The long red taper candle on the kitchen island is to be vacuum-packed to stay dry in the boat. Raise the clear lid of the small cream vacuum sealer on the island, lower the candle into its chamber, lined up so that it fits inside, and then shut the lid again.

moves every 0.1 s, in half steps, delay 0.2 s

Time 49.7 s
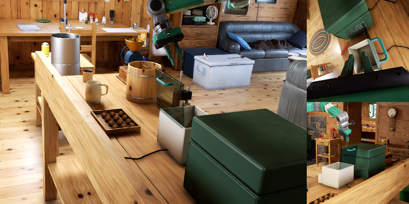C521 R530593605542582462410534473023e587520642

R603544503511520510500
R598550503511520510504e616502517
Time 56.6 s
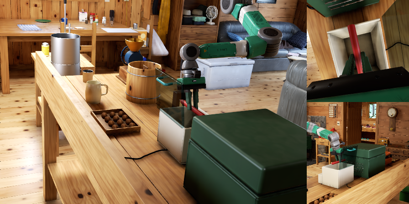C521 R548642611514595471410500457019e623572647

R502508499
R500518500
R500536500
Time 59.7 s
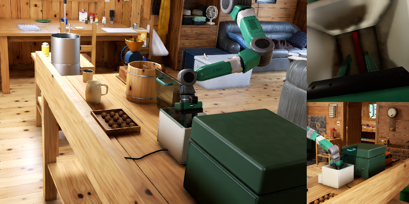C521 R548666611513595471409500458036e619584651

R489392509499500489500
R487392510498502486500
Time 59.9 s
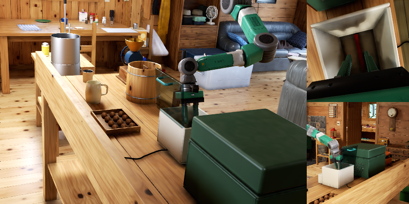C521 R548654612515594470409500458036e621579649

R482392513497502484500
R476394511496502482497
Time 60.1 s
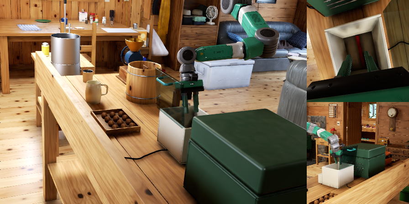C521 R547643613518593469409504458036e621573646

R469394510498502481497e440410470
R465396510498502481497e429376471
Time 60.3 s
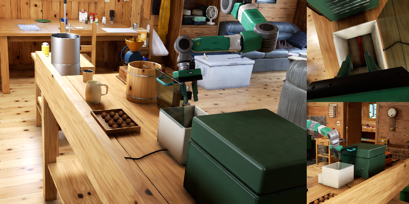C521 R545631614523592468409508459036e618567644

R458396504496500482500e420362480
R451402503499500483496e412368495
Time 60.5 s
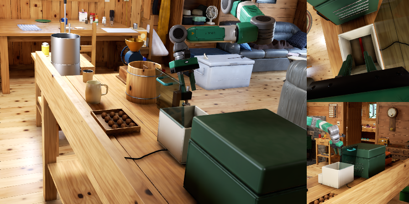C521 R542621615528590466409513460030e612559641

R440408499499500483500e399380509
R430416492499502483497e395404520
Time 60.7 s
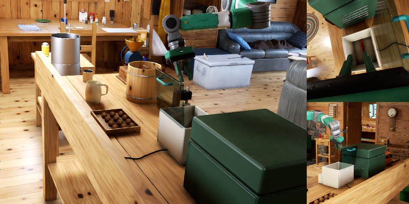C521 R537610615534587465410518460026e605545638

R416432486497502484500e384432529
R412450477497500484500e378462536
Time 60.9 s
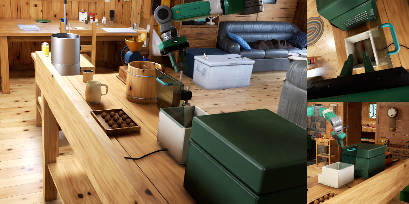C521 R531601615539585464412524460023e595532639

R406476468497500484500e375500540
R414504461498502486500
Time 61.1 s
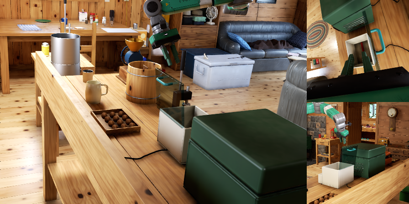C521 R522594613544582464413529460023e583525641

R433528460498502490500
R461542463497502495500
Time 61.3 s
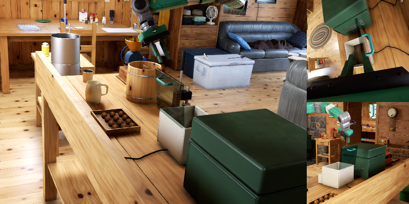C521 R513593609549579464415534460023e570524645

R485538472
R499528483
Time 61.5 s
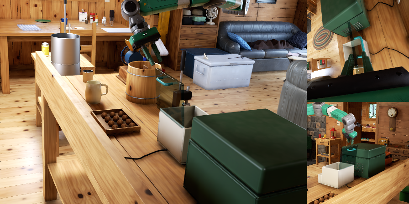C521 R506596605551578464416536460023e559529649

R502516490
hold
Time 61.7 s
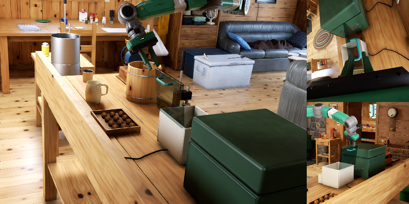C521 R505599603552577463416537460023e555533651

hold
hold
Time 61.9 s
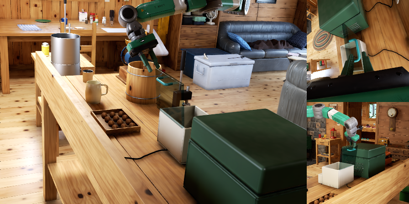C521 R505600602551577463416537460023e555534651

R509510496
R516524488
R528540480
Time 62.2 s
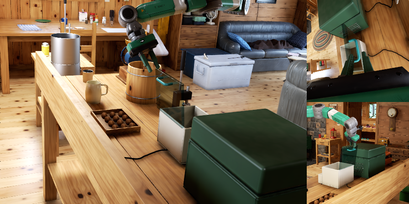C521 R505601602551577462416536460023e555534651

R531548477
R530542479
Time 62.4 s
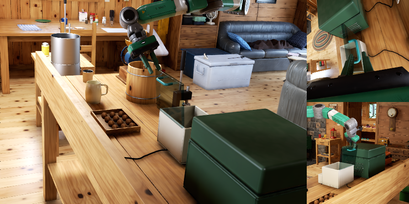C521 R507603601551577462416537460023e556535650

R519532485
R511518491
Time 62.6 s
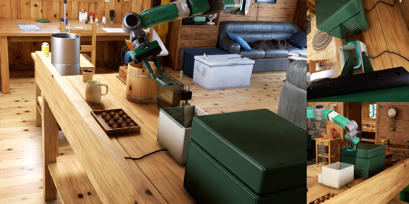C521 R510608599551577462416537460023e558537649

R506510495
hold
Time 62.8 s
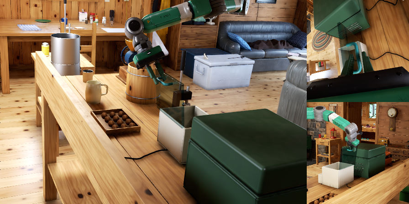C521 R513611597551577462416537460023e560539648

hold
R500500500500500500485
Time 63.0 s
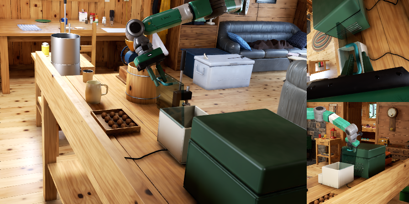C521 R514612596551577462416536460023e560540648

R500500500
hold
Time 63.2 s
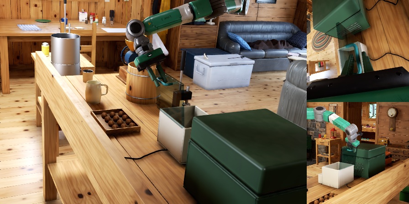C521 R514612596551577462416536460023e560540648

R500500500500500500497
R500500500500500500497
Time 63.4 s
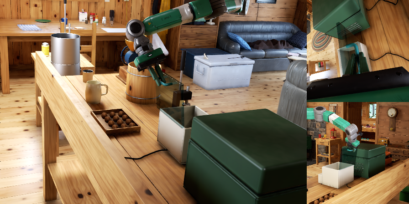C521 R514612596551577462416537461010e560540648

R500500500500498500497
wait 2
R511496506498498501500
R528490513497498503500
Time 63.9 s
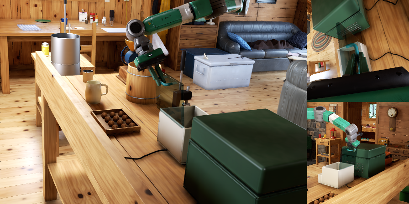C521 R514612596551577462415537461010e560540648

R553486524497498508500
R573488535496498511500
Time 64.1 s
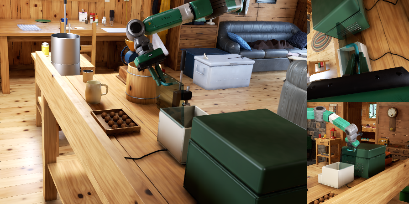C521 R514612596550577462415536461010e562539647

R589496540494496511500
R593506543495496513500
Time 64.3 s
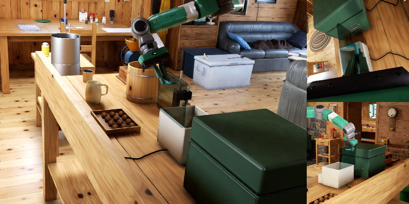C521 R519611599548578460414533461010e569535644

R593520543495496513500
R590532542497498512500
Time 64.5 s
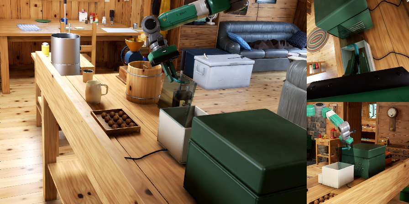C521 R528610603544579458413528460010e581530641

R586546539497498512500
R578556536495496513500
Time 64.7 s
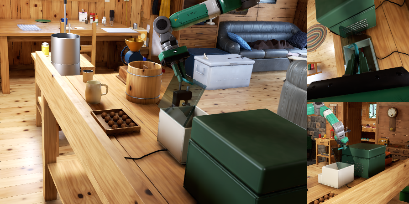C521 R537611607540581456411522459010e592528640

R572568533495496513503e566518500
R564574528495498513497
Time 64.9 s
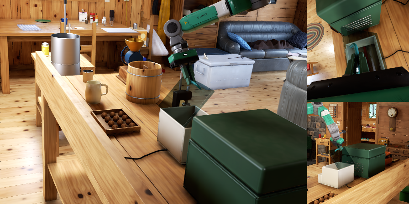C521 R546615611536582455410517459010e602527639

R550576523496498511500
R541574518496498511500
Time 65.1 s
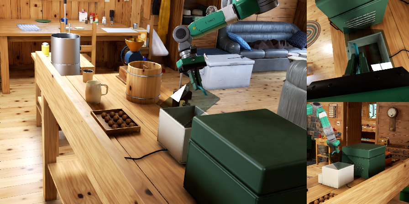C521 R554622615532582453410511458011e609529639

R528562513497498508500
R517546508499500507500
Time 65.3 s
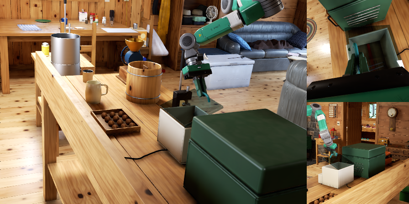C521 R559630618528582451409506458010e614533639

R509530505
R506520504501500502500
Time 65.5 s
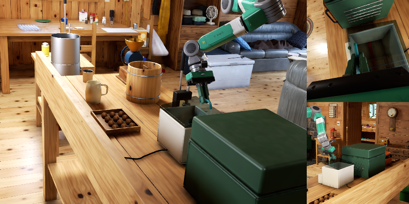C521 R562637619525583450409502458010e617538640

R503512503
R503506501500500500500
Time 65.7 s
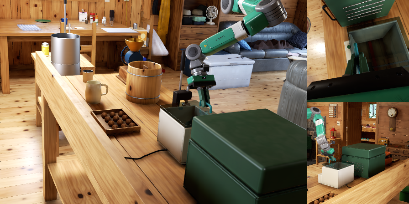C521 R563641619524583449409500458010e618541640

hold
hold
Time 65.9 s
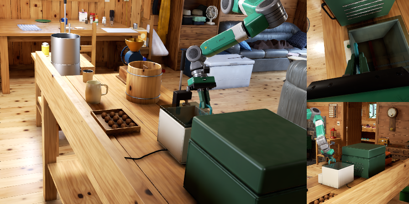C521 R563642620523583449409499458010e619542640

R501500502499500498513
hold
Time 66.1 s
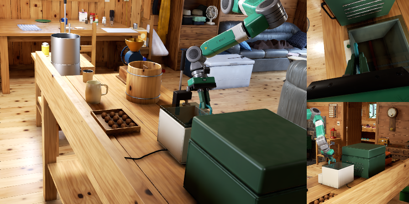C521 R563643620523583449409499458010e619542640

R500500500
hold
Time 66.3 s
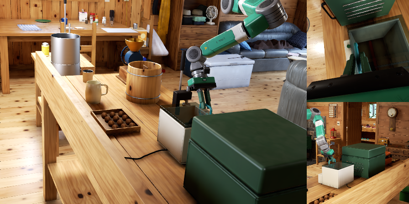C521 R564643620523583449409499458023e619542640

R500498500
R496488506
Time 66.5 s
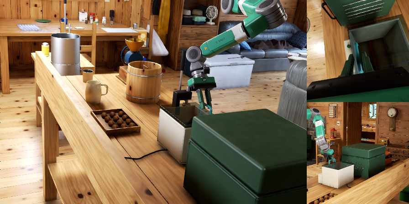C521 R564643620523583449409499458023e619542640

R491472515502500499508
R485448529e493460499
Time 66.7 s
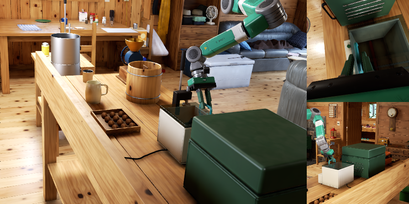C521 R564642620523583449409499458023e618542640

R481426540500500500540e489450501
R480412542500500500540e495442503
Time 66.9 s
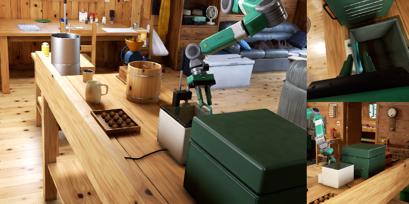C521 R562639622523583449409500458031e618541640

R483406541500498500540e498442505
R488414527500498500539e502446508
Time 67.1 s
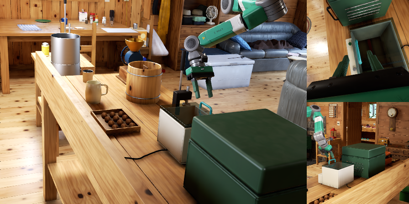C521 R560630627523583449409499458063e617535640

R491428519e500454509
R495450509
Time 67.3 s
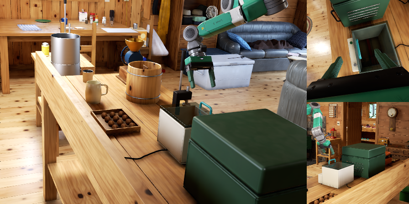C521 R559620631523583449410499457101e617529640

R497468503
R501486502
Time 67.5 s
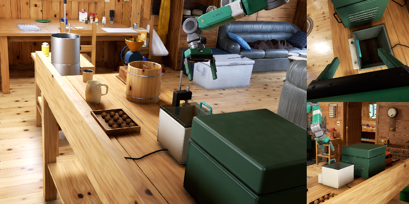C521 R558613632523583449410499457110e618524641

R500494500
hold
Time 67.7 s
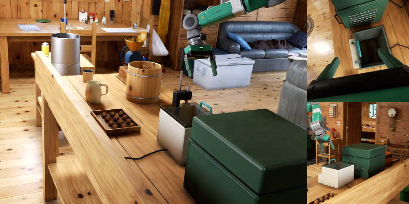C521 R558611632523583449410499457110e618522642

hold
hold
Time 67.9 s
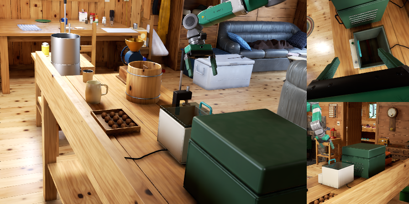C521 R558610632523583449410499457110e618521642

hold
hold
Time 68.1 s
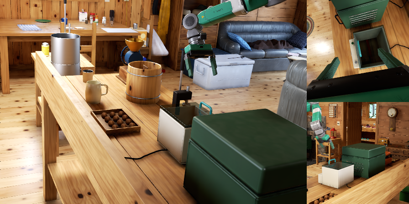C521 R558610632523583449410499457110e618521642

hold
hold
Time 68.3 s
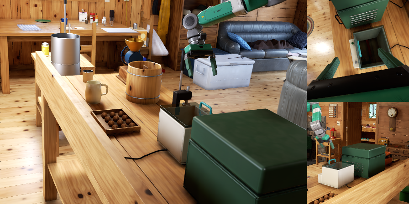C521 R558610632523583449410499457110e618521642

hold
hold
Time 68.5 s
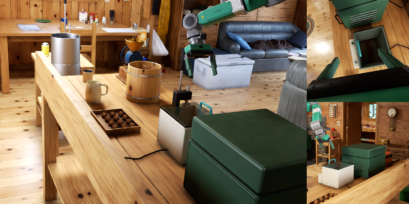C521 R558610632523583449410499457110e618521642

hold
hold
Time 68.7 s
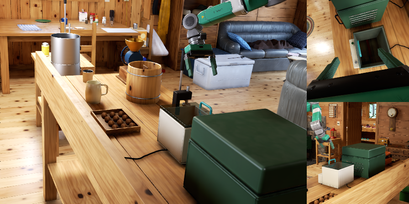C521 R558610632523583449410499457110e618521642

done
